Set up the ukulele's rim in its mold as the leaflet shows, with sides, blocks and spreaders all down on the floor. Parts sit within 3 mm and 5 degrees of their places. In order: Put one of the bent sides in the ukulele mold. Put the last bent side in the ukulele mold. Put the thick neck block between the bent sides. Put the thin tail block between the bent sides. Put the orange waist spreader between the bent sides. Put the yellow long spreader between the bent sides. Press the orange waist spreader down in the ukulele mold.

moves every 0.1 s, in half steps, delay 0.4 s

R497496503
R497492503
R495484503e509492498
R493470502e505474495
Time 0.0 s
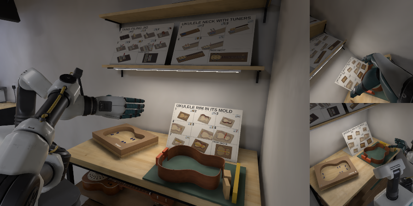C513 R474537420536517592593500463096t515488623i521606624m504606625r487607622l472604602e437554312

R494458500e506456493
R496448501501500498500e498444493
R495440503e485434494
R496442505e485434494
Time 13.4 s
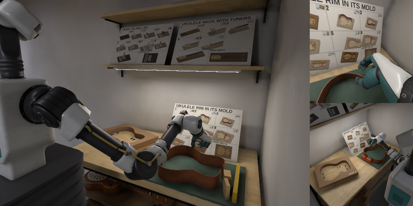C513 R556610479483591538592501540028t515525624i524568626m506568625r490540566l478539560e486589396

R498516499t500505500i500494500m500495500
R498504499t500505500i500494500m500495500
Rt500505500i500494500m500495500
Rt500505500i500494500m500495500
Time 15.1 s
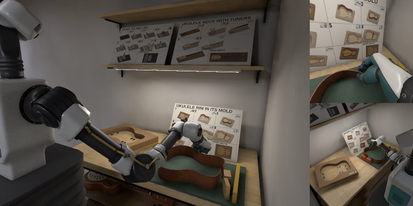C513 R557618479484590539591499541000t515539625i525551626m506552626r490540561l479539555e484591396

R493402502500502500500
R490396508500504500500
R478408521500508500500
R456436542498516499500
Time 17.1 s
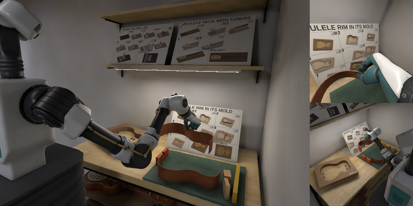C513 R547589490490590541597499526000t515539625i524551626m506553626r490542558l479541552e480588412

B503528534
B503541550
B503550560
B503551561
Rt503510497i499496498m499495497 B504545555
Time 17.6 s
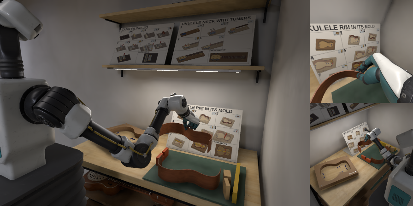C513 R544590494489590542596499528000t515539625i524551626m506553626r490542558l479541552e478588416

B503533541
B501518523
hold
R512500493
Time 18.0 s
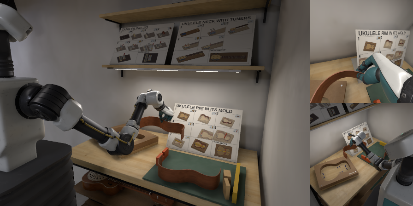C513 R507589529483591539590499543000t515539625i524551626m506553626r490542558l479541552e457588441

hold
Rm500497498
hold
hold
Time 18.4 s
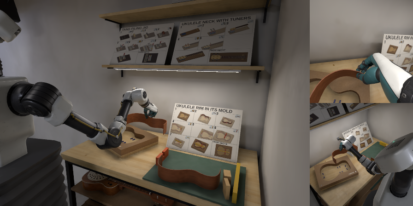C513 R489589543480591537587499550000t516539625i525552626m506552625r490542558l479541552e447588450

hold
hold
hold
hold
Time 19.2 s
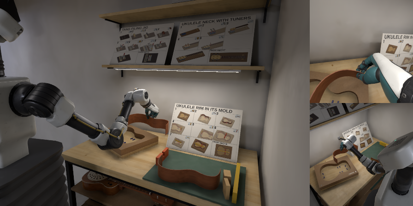C513 R491589542479590538587499550000t516539625i525552626m506553625r490542558l479541552e446588450

R426498542500524500500
R417498546500528500500
R412494549501528498500
R415496545501526498500
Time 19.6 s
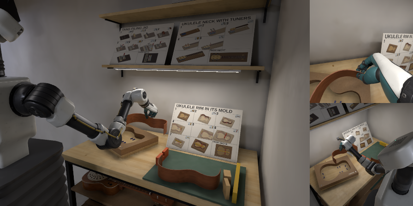C513 R488589544481590538588499547000t516539625i525552626m506553625r490542558l479541552e443589453

R424496542500524500500
R444502530500518500500
R464504519500512500500
R483504508
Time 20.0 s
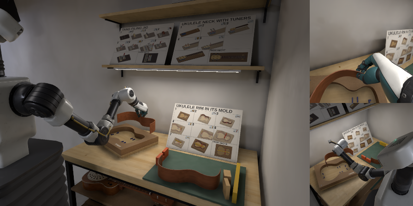C513 R473589553488590541595499530000t516539625i525552626m506553625r490542558l479541552e424589464

hold
hold
hold
hold
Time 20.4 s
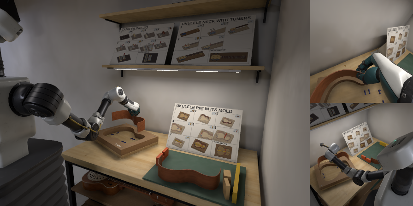C513 R461590560493590542598499518000t516539625i525552626m506553625r490542558l479541552e412586470

R498510499494502498500
R499526502486502496500
R499540504485504496500
R501544504485502496500
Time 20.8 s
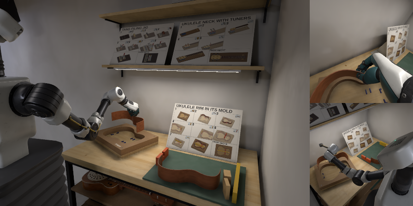C513 R461590561494590542599499517000t516539625i525552626m506553625r490542558l479541552e412585470

R499540502490502497500
R498530499
R497516497
R496504499500500500500t501510497i498494499m500496499
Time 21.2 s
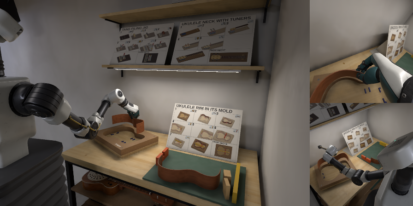C513 R461597561496594535599498515000t516539625i525552626m506553625r490542558l479541552e411584471

hold
hold
hold
R497504497
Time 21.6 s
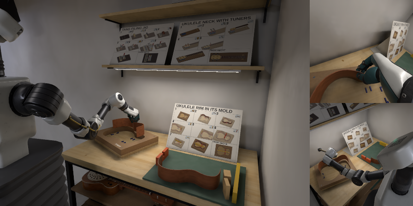C513 R462603561497595532599498515000t516539625i525552626m506553625r490542558l479541552e411585471

R496510499
R493512502501498498500
R493506504
R493504502502500501500
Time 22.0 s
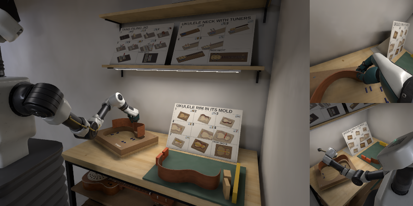C513 R461603562497595532599498515000t516539625i525551626m506553626r490542558l479541552e411585471

R496502499503500503500
R499504498503500503500
R501504496503500503500
R501504496505500504500
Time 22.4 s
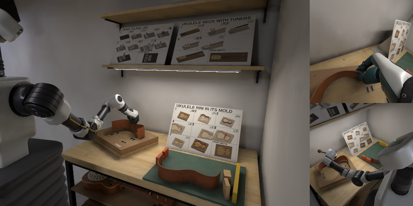C513 R461605562497595532599498516000t516539625i525551626m506553626r490542558l479541552e410585471

R499504496505500504500
R501506496503500503500
R501506496503500503500
hold
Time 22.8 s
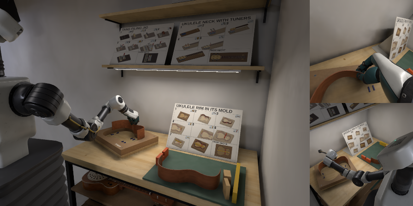C513 R461607562495594534599500516000t516539625i525551626m506553626r490542558l479541552e411586470

R499498498
R499496498
hold
hold
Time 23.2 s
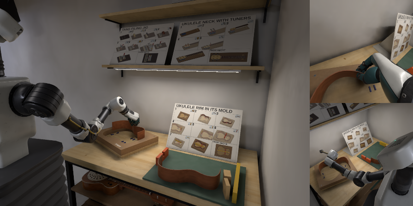C513 R461609562493593537599501516000t516539625i525551626m506553626r490542558l479541552e412588468

hold
R499496498500502500500
R501496496500506500500
R501498496498508499500
R501502498
R498504501
R498506501501500498500
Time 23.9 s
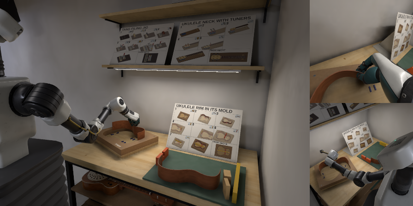C513 R461609562493593537599501515000t516539625i525551626m506553626r490542558l479541552e412588468

R498506501
R498508499499500498500
R500506500
R500506500
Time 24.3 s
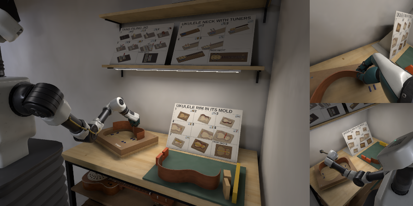C513 R462610562494593536599502512000t516539625i525551626m506553626r490542558l479541552e412587469

R500506500
R498508499
R498508499
R498508499
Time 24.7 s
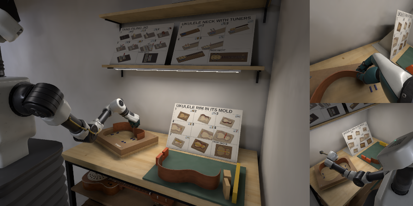C513 R462612562495593536599500512000t516539625i525551626m506553626r490542558l479541552e411588469

hold
R498502499
hold
R498496499
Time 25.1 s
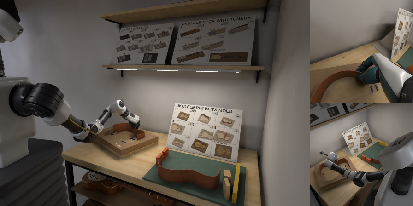C513 R462614562496593536599500512000t516539625i525551626m506553626r490542558l479541552e412588468

hold
hold
hold
hold
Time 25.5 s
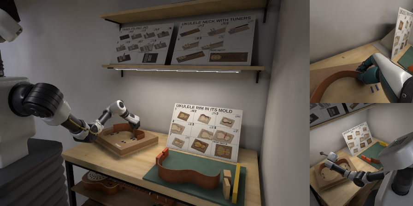C513 R463615563496593536599500512000t516539625i525551626m506552626r490542558l479541552e412588468

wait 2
R496498499501500498500
hold
R498498499502500499500
R498500499502500499500
R499502498
hold
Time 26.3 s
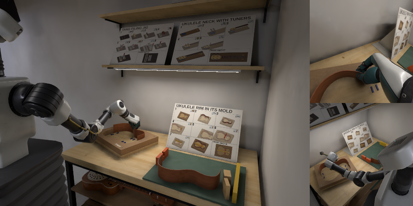C513 R463615563496593536599500512000t516539625i525551626m506552626r490542558l479541552e412588468

hold
Rt501506498i499497499m500498499
Rt500501500i500499500m500499500
Rt500498500i500502500m500502500
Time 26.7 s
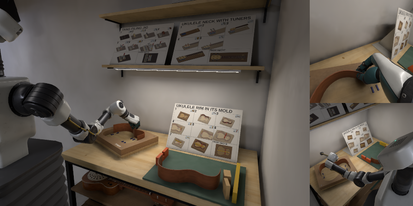C513 R463615562497593537599499512000t515539625i525551626m506552626r490542558l479541552e411588468

Rt500496500i501505500m500504500
Rt500492499i500512499m500510499r500499502l500499501
Rt500486499i500520499m500513500r500498503l501498503
Rt500492499i500514498r500497504l501497503
Rt500497500i499507500r500498503l500499505
R496496499i499500500r500500502
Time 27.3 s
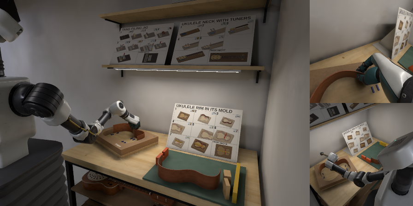C513 R463615563497593537599499512004t515535625i525552626m507555626r490542558l479541552e411589468

Rr500500502l500501503
Ri500499500r500500502
Rr500500502
R499486498
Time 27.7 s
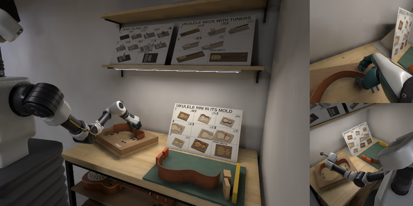C513 R463615562497593537599499512027t515526624i524568625m507567626r490539562l478538557e411589468

R499466498r500501501
R498450499r500501501
R496452499r500501501
R496464499
hold
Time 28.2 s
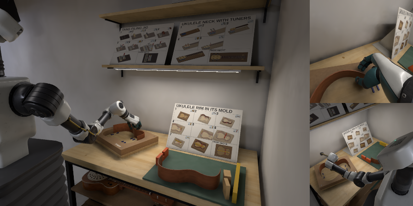C513 R462615563497593537599499512026t515527624i524567625m507567626r490539565l478539559e411589468

R498490499
hold
hold
hold
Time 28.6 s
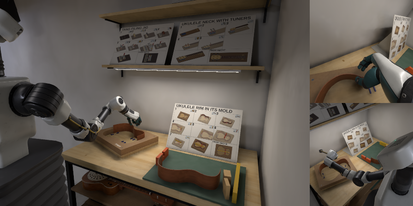C513 R462607563497593537599499512026t515527624i524567625m507567626r490540566l478539559e411587469

hold
hold
R499496498
hold
hold
R497498497
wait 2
R499480496499496498500t500499500i500502500m500502500
R503466490497490497500
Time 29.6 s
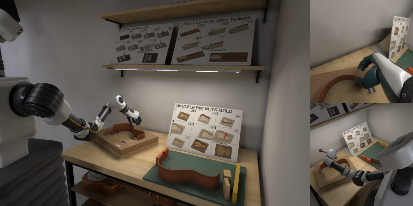C513 R463606563497593537599499512026t515527624i524567625m507567626r490540566l478539559e412586470

R511468484493480494500
R515484477489472493500t500499500
R518496474486466490500
R518496474486464490500
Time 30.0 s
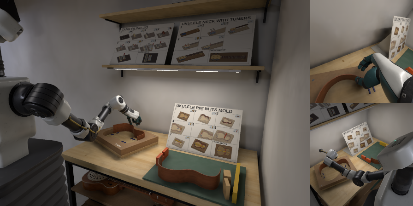C513 R463606562497593536599499513026t515526624i524567625m507567626r490540566l478539559e412586470

R518494474488462491500
R516496473488462491500
R518496472486462490500
R518494472486464492500
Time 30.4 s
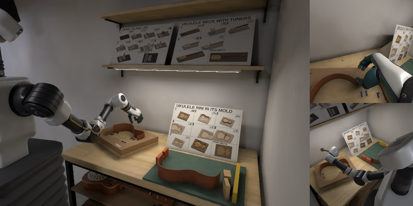C513 R466602558495595530595495530029t515525624i524569625m507569626r490540566l478539559e415588467

R518494474486464492500
R516496473488464491500
R516496473488464491500
R516496471488462491500
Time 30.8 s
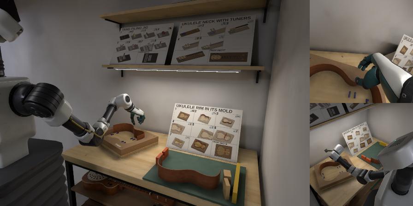C513 R469602553495598519584493554029t515525624i524569625m507569626r490540566l478539559e421591464

R516494473486462492500
R516496471486464490500
R516496473491464489500
R516498471493464488500
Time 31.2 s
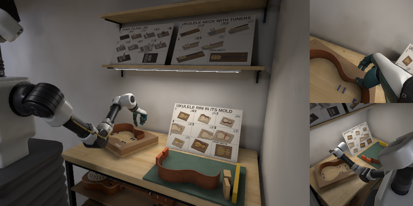C513 R473602547498600509567494574029t515525624i524569625m507569626r490540566l478539559e427592460

R516494471497464487500
R514496471498464485500
R515496469500462484500
R515496469500462484500
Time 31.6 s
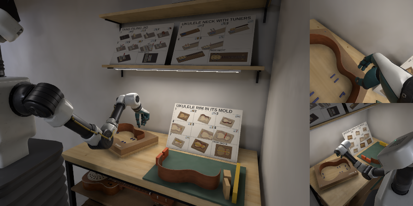C513 R477602542504600501546498589029t515525624i524569625m507569626r490540566l478539559e434591456

R515496469502464486500
R514498471500464485500
R514498471500464485500
R515496469500462484500
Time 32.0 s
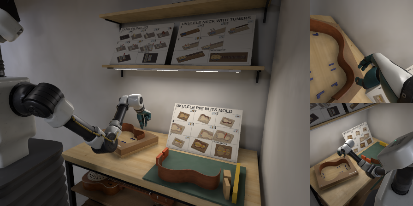C513 R481602536514599501521496598029t515525624i524569625m507569626r490540566l478539559e441593449

R515496469502462484500
R517496469502462486500
R517496469500464485500
R517496469500464485500
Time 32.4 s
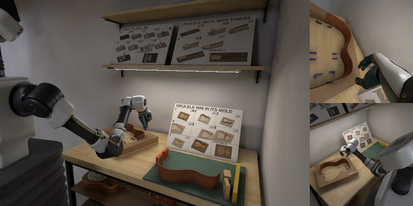C513 R485602531523597506496495600029t515525624i524569625m507569626r490540566l478539559e448593440

R514498471500466485500
R513498475501470488500
R508496479501478490500
R506496487500484494500
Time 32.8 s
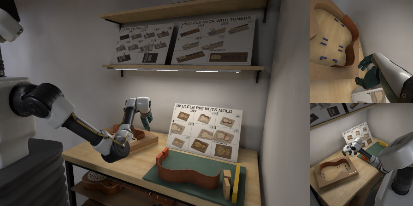C513 R489602525531594514470496595029t515525624i524569625m507569626r490540566l478539559e458590429

R502496494
hold
hold
hold
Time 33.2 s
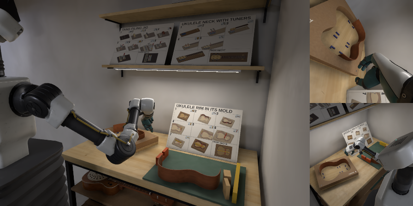C513 R492602520536591521451500587029t515525624i524569625m507569626r490540566l478539559e464586421

B500500499
B498498491
B494495477
B489491462
B485488448
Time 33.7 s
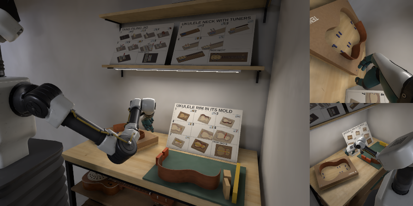C513 R493602520536591522448501585029t515525624i524569625m507569626r490540566l478539559e465585420

B482486438
B479485430
B479484429
B480485431
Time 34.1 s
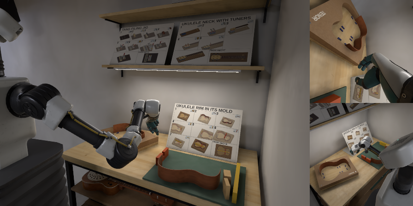C513 R503602505538591518455501589029t515525624i524569625m507569626r490540566l478539559e467585410

R495496503501500498500 B482487437
B485489448
B490491462
B494495479
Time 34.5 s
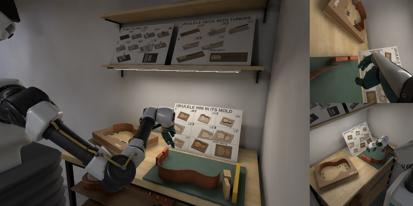C513 R522602463541591511474501596029t515525624i524569625m507569626r490540566l478539559e469585379

hold
hold
hold
R500498500
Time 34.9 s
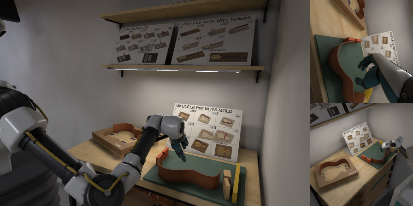C513 R530602433543590505487500599029t515525624i524569625m507569626r490540566l478539559e465585355

hold
hold
hold
hold
